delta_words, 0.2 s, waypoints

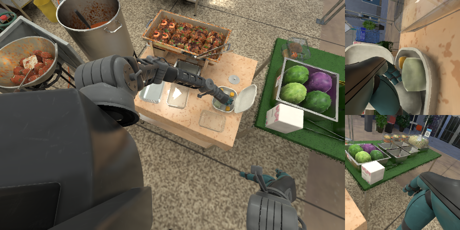R 289 490 -16, 2 96 29, 100 -3 4, 96, tips 15 -12 123, 21 106 124, 4 106 125, -13 107 122. L 358 860 459, 51 74 44, -65 0 76, 75, tips 15 -2 125, 21 -92 126, 4 -92 125, -13 -92 122. Base. Camera 890, 0 93 36, 100 0 0

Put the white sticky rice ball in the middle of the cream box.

R away 1 L up 41 tipaway 0t500500500i500500500m500500500r500500500 B500500500
